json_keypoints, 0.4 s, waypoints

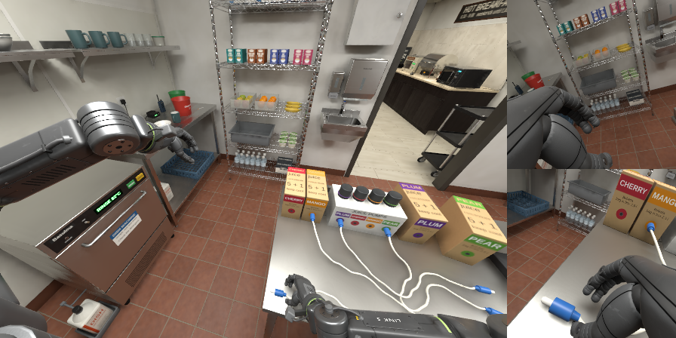R 352 -38 38, 0 39 -92, 100 1 0, 33, tips 13 17 104, 20 62 105, 5 62 105, -8 34 55, -18 33 50. L 481 288 429, 31 -31 -90, -92 -33 -21, 32, tips 13 -17 104, 20 -62 105, 5 -62 105, -8 -34 55, -18 -33 50. Base. Camera 137 23 681, 77 20 -60, 25 -97 0
{"right": {"points": [352.4, -84.4, 149.0, 325.9, -37.9, 38.4, 378.4, -37.3, 38.5], "thumb": [12.8, 16.9, 104.3], "index": [20.2, 61.9, 105.3], "middle": [5.2, 62.2, 105.0], "ring": [-8.0, 33.9, 55.2], "little": [-18.2, 32.8, 49.8]}, "left": {"points": [443.9, 324.9, 536.8, 457.3, 279.4, 423.6, 505.3, 296.5, 434.3], "thumb": [12.8, -17.0, 104.1], "index": [19.6, -61.5, 105.1], "middle": [5.3, -61.7, 104.9], "ring": [-8.3, -33.6, 55.5], "little": [-17.8, -32.9, 50.2]}, "base": [0.0, 0.0, 0.000]}

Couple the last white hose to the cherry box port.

{"right": {"points": [351.8, -69.5, 123.9, 325.3, -22.9, 13.4, 378.0, -22.3, 13.6], "thumb": [12.4, 16.3, 104.3], "index": [20.2, 61.9, 105.4], "middle": [5.1, 62.0, 105.0], "ring": [-8.1, 33.8, 54.7], "little": [-18.1, 32.5, 49.4]}, "left": {"points": [443.3, 325.0, 536.9, 456.7, 279.3, 423.7, 504.8, 296.5, 434.4], "thumb": [12.9, -17.1, 104.3], "index": [20.1, -61.6, 105.2], "middle": [5.3, -61.4, 105.0], "ring": [-8.4, -33.1, 55.5], "little": [-17.2, -32.9, 50.2]}, "base": [0.1, 0.0, 0.000]}
